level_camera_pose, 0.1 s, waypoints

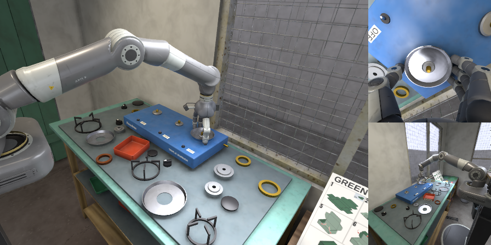R 116 549 912, 0 100 2, -10 -2 99, 117, tips 0 -74 175, 30 58 178, 0 67 178, -30 59 178. Base. Camera 1515, 2 48 88, 100 -5 0
R529637478500600502490498599117t500500500i500500500m500500500r500500500 B500500500

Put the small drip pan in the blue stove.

R529637478500600501491499600134t500491500i500520500m500508500r500519500 B501500500
